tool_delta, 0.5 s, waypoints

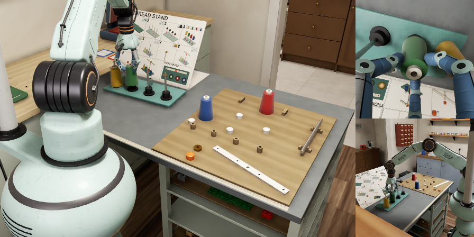R -211 586 1351, 0 100 0, -69 0 72, 35, tips 0 -26 146, 21 12 146, -23 14 146. Base. Camera 707, -1 53 85, 100 2 0

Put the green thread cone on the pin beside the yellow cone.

R501500503500500500485t500516493i481488490m518489491
